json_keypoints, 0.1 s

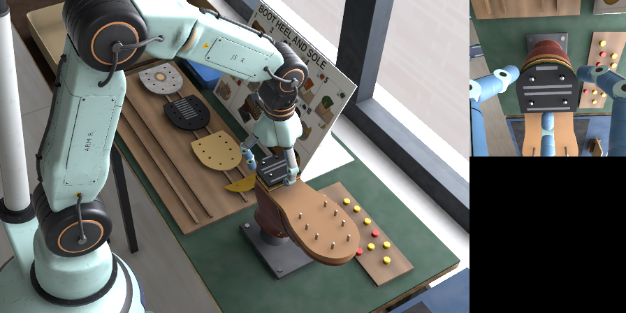R 387 -30 1025, 1 0 -100, 85 -53 0, 79, tips 0 -47 147, 41 24 146, -42 24 146. Base. Camera -129 -738 1947, 35 60 -72, 86 -50 1
{"arm": {"points": [385.8, -29.7, 1144.6, 344.9, -3.3, 1024.3, 428.3, -55.8, 1024.8], "thumb": [0.0, -46.8, 146.8], "index": [40.6, 24.0, 146.3], "middle": [-41.5, 23.8, 146.4]}, "base": [0.0, 0.0, 0.000]}

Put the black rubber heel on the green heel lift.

{"arm": {"points": [385.9, -29.6, 1144.8, 342.7, -1.9, 1024.6, 430.6, -57.2, 1025.1], "thumb": [0.0, -49.7, 146.9], "index": [42.7, 25.8, 146.4], "middle": [-43.7, 24.6, 146.5]}, "base": [-0.1, 0.0, 0.000]}
